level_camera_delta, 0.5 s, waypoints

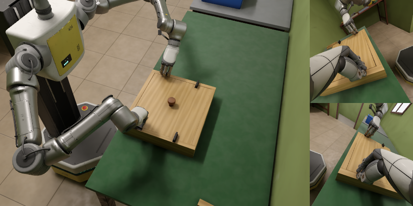R -76 970 671, -9 99 9, 52 -3 85, 2, tips 17 41 134, 25 58 136, 6 59 135, -11 59 132. L 58 969 1008, -12 99 0, 22 3 98, 2, tips 17 -40 134, 26 -56 136, 8 -59 135, -11 -60 132. Base. Camera 1064, 1 77 63, 100 -1 0

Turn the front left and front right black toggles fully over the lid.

R504500506499532500498t505542476i495476487m499488493r500492497 L499501492500468500498t506455475i493524487m498512493r500510496 B500500500
